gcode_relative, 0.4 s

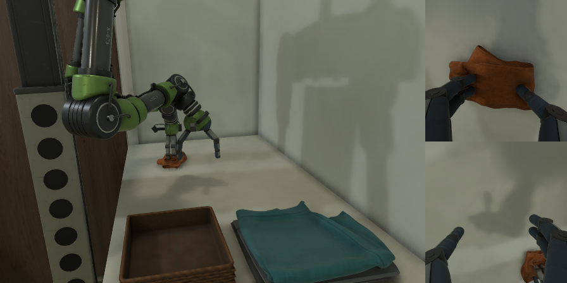R 321 -96 121, 0 0 -100, -91 42 0, 112, tips 0 -65 145, 12 64 147, -12 64 147. L 308 204 30, -5 -14 -99, 41 90 -14, 69, tips 0 43 145, 12 -43 147, -12 -43 147. Base. Camera -12 -1067 469, 35 89 -28, 93 -38 -3

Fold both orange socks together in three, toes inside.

T1 G91 G1 X0.0 Y0.0 Z0.0 A0.0 B0.0 C0.0 S112.0
T2 G91 G1 X-2.4 Y-4.8 Z-0.1 A0.8 B-0.1 C0.0 S90.9
T2 M100 (thumb) 0.0 9.2 -1.0
T2 M100 (index) 0.0 -4.5 0.1
T2 M100 (middle) 0.0 -1.5 0.1
